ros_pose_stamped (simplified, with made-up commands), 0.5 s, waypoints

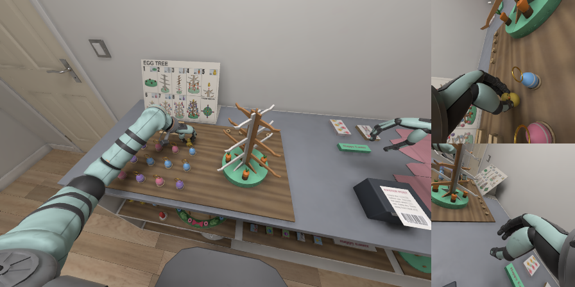R 514 -428 185, -3 31 -95, 77 62 17, 28, tips 13 19 105, 20 59 105, 5 60 105. L 565 220 42, 14 10 -98, -56 83 0, 12, tips 13 -27 104, 20 -52 105, 5 -52 105. Base. Head 10 41. Camera 142 13 517, 66 13 -74, 16 -99 -2
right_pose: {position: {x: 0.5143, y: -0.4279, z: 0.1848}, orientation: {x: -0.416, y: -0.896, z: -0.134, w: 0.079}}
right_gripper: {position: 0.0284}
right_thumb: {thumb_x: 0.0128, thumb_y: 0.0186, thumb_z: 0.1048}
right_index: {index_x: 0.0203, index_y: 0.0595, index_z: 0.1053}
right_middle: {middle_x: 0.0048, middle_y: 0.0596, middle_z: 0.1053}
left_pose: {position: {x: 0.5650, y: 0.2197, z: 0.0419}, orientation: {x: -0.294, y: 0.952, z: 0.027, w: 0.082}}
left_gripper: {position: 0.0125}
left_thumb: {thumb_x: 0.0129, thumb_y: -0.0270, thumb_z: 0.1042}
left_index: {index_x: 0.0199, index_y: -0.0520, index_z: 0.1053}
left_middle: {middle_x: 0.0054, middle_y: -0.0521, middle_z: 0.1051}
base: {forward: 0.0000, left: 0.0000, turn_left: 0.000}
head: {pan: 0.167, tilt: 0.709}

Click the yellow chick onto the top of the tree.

right_pose: {position: {x: 0.5129, y: -0.4282, z: 0.2125}, orientation: {x: -0.416, y: -0.896, z: -0.134, w: 0.079}}
right_gripper: {position: 0.0282}
right_thumb: {thumb_x: 0.0120, thumb_y: 0.0184, thumb_z: 0.1048}
right_middle: {middle_x: 0.0048, middle_y: 0.0591, middle_z: 0.1052}
left_pose: {position: {x: 0.5657, y: 0.2198, z: 0.0691}, orientation: {x: -0.295, y: 0.951, z: 0.023, w: 0.085}}
left_gripper: {position: 0.0000}
left_thumb: {thumb_x: 0.0141, thumb_y: -0.0432, thumb_z: 0.0989}
left_index: {index_x: 0.0188, index_y: -0.0441, index_z: 0.1032}
left_middle: {middle_x: 0.0045, middle_y: -0.0452, middle_z: 0.1021}
base: {forward: 0.0001, left: -0.0001, turn_left: 0.000}
